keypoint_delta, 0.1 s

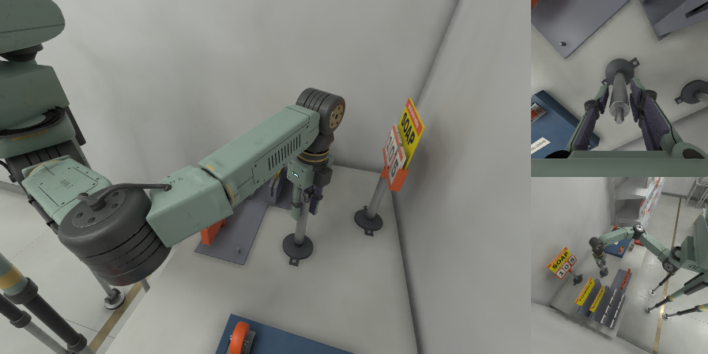R 101 424 432, -1 100 0, 79 0 61, 35. Base. Camera 562, 1 61 79, 100 -2 0

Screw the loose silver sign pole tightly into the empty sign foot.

R501500501521500482479500515 B500500500
